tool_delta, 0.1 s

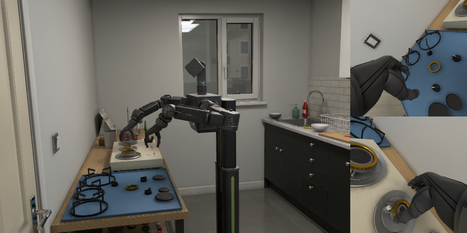R -363 453 2137, 2 100 -2, -91 0 -42, 76, tips 12 -5 104, 18 83 105, 3 84 106, -10 85 102, -23 83 88. L -127 349 1477, 0 100 0, 100 0 -8, 26, tips 13 -13 104, 12 -66 105, 5 -37 63, -8 -34 56, -18 -33 50. Base. Camera 609, 0 14 99, 100 3 0

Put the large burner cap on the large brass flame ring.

R565519490501500496505t500482492i500517491m500517493r500517493l500514490 L499500500500500500501t500500500i500501500m500500500r500500499l500500500 B500500500
